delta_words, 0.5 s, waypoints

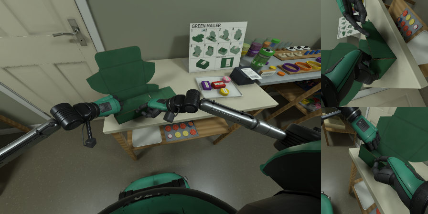R -40 426 259, -32 94 -13, -76 -17 62, 0, tips 33 78 95, 29 112 121, 5 40 64, -10 38 59, -22 37 55. L -215 431 310, -27 79 55, -89 1 -45, 14, tips 11 -32 124, 20 -61 124, 4 -61 125, -13 -59 122, -27 -66 109. Base. Head -11 45. Camera 478, 2 79 61, 100 -3 0

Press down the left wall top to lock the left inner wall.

R right 0t500499500i500499500m500499500r500500500l500500500 L right 8 up 27 near 17 tipaway 1 tipright 3 close 10t504493500i501506501m499504500r500504499l500510500 B500500500
